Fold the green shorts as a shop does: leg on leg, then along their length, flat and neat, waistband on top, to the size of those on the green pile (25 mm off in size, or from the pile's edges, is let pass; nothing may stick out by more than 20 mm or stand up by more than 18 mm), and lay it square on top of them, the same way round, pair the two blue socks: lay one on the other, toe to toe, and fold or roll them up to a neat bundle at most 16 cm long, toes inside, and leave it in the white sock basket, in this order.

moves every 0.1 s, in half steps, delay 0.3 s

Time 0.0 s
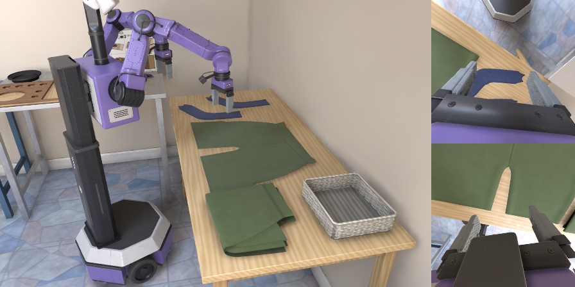C529 R511649602500600500556500417094e435562619 L439638685500600500444500583094e375578739

hold
B500500498
B500500493
B500500485
B500500477
R500500497 B500500469
B500500462
L501500499 B500500455
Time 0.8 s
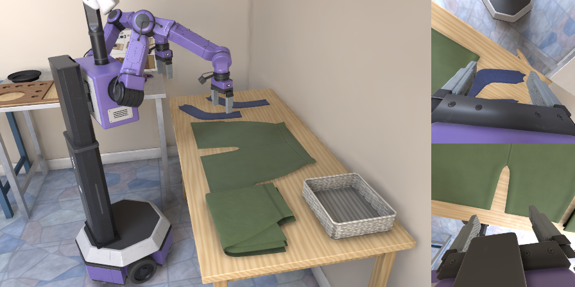C529 R510649600500600500554500416094e435562618 L440638684500600500445500584094e377578739

R499500499 B500500448
L500500497 B500500442
R500500497 B500500436
R500500497 B500500431
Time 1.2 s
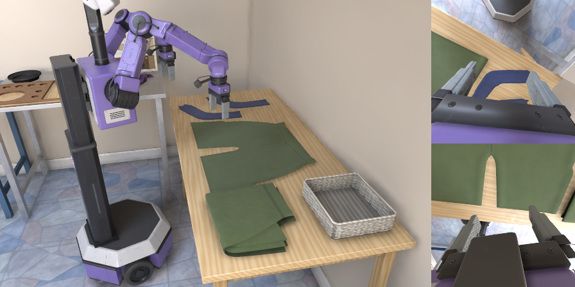C529 R506649586500600500546500411094e433562611 L445638676500600500454500589094e388578737

B500500426
R499500499 B500500422
B500500418
B500500415
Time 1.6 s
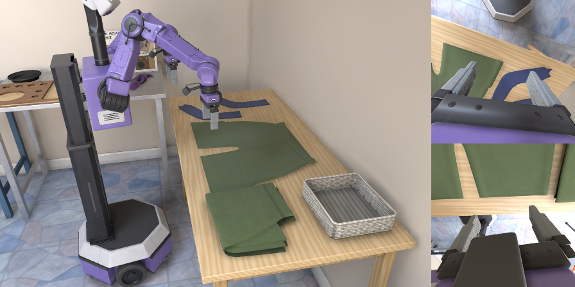C529 R496649562500600500529500404094e429562600 L452638662500600500470500595094e406578732

B500500412
B500500410
B500500409
B500500409
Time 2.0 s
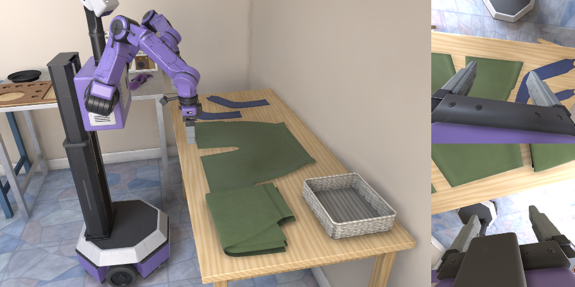C529 R477649535500600500507500400094e420562587 L456638642500600500493500600094e428578720

B500500409
B500500409
B500500411
B500500413
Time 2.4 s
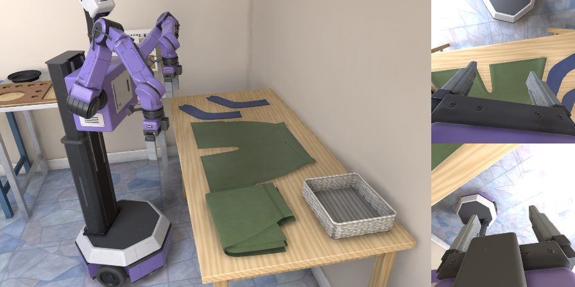C529 R449649510500600500482500402094e407562575 L456638619500600500518500598094e448578703

B500500417
B500500420
B500500424
B500500429
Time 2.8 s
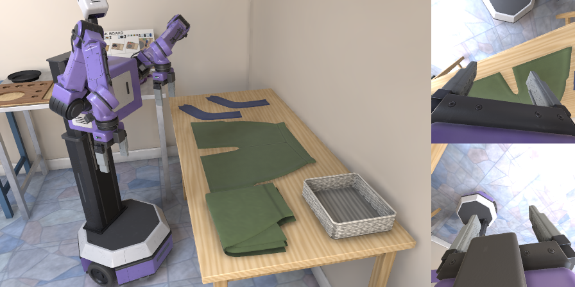C529 R417649493500600500458500409094e392562567 L450638597500600500542500591094e463578680

B500500434
B500500440
B500500446
B500500453
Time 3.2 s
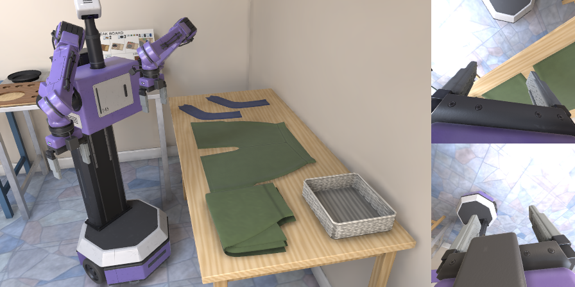C529 R386649486500600500440500420094e377562563 L441638580500600500560500580094e471578659

B500500460
R503500500 B500500467
L501500501 B500500474
B500500482
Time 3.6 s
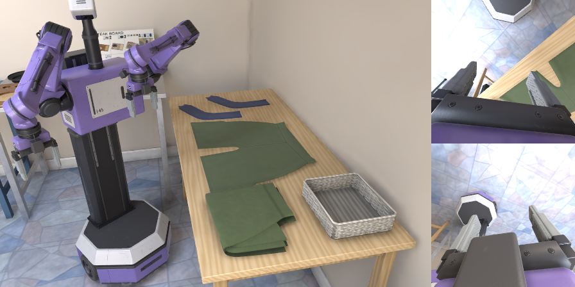C529 R363649485500600500428500431094e366562562 L432638570500600500572500570094e474578642

R504498502 B500500490
B502500497
B509500500
L503500500 B519500500
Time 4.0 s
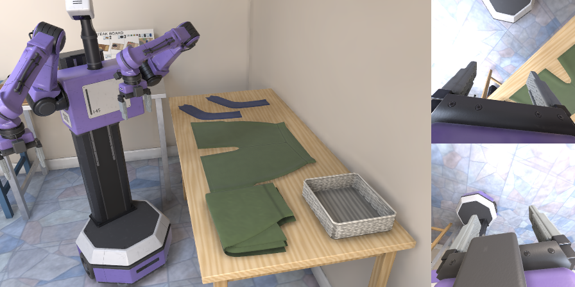C529 R352650486500600500423500437094e361562563 L427638565500600500577500564094e475578634

R502502496 B531500500
B542500500
B552500501
B559500500
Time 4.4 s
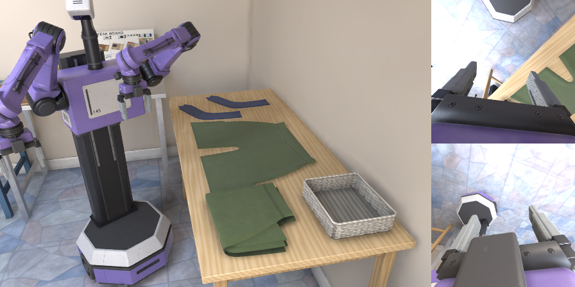C529 R353649484500600500422500437094e363562560 L428638563500600499577500563094e477578631

L501500499 B565500500
B569500500
B572500500
B573500500
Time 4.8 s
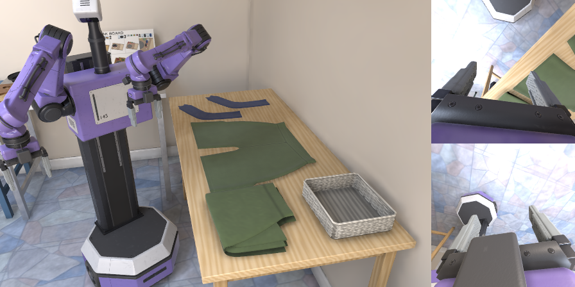C529 R365649468500600500422500437094e375562545 L441638547500600500577500563094e489578616

B572500500
B569500500
B564500500
B557500500
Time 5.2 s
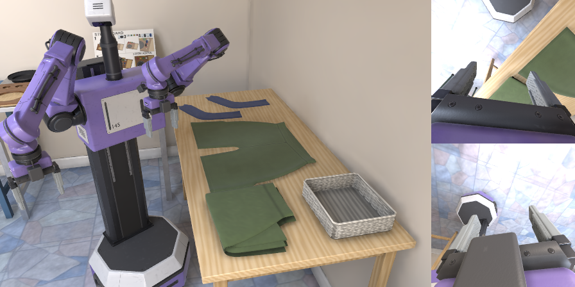C529 R383649446500600500422500437094e393562523 L459638525500600500577500563094e507578593

B549500500
B540500500
B529500500
B518500500
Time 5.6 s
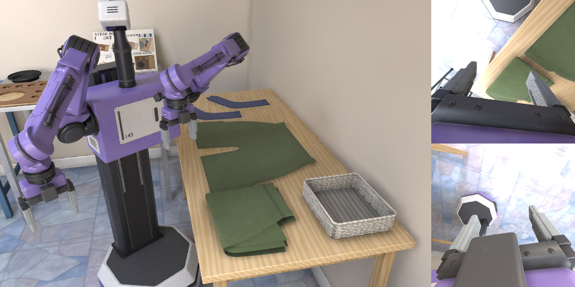C529 R400650425500600500422500437094e409562503 L476638504500600500577500563094e523578573

hold
hold
hold
hold
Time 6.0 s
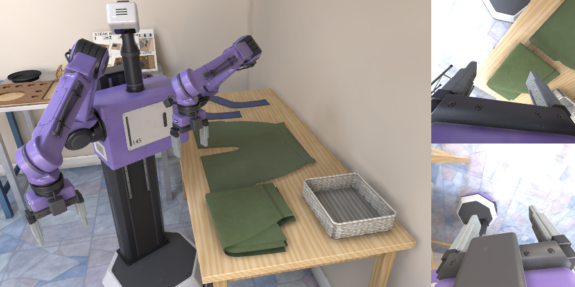C529 R408650415500600500422500437094e418562493 L484638494500600500577500563094e532578563

hold
hold
B505500500
B517500500
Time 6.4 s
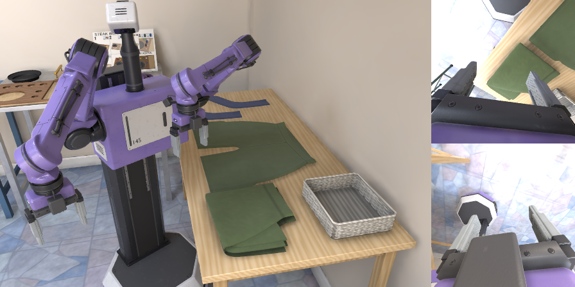C529 R408649416500600500422500437094e418562493 L484638495500600500577500563094e532578563

B534500500
B548500500
B557500500
B561500500
